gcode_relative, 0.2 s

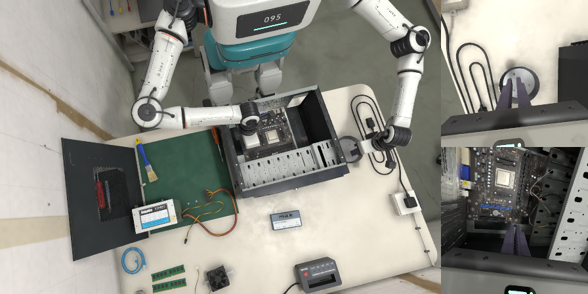R 412 -113 799, 21 0 -98, 98 1 21, 5. L 532 338 743, 0 0 -100, 1 -100 0, 12. Base. Camera 609 -259 1802, -22 5 -97, 24 97 -1

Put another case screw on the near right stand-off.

T1 G91 G1 X8.0 Y-1.0 Z-22.0 A0.0 B0.0 C0.0 S0.0
T2 G91 G1 X6.0 Y-0.5 Z-14.1
